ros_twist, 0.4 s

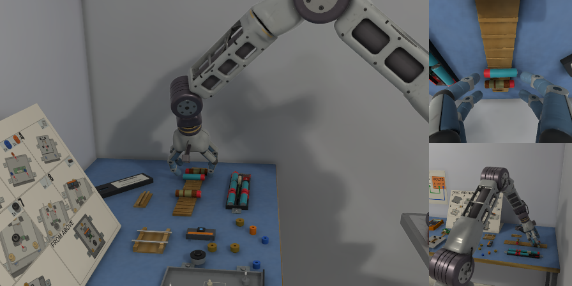R 907 -297 39, 0 -47 -88, 100 -1 0, 70, tips 18 -43 147, 18 43 146, -18 42 146, -18 -42 147. Base. Camera 745 833 492, 9 -94 -32, -100 -9 0

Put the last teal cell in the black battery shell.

twist: {linear: {x: 0.000, y: -0.001, z: -0.011}, angular: {x: 0.00, y: 0.00, z: 0.00}}
gripper: {position: 0.069}
thumb: {thumb_x: 0.000, thumb_y: 0.000, thumb_z: 0.000}
index: {index_x: 0.000, index_y: -0.003, index_z: 0.000}
middle: {middle_x: 0.000, middle_y: -0.003, middle_z: 0.000}
ring: {ring_x: 0.000, ring_y: 0.000, ring_z: 0.000}
cmd_vel: {linear: {x: 0.000, y: 0.000}, angular: {z: 0.000}}
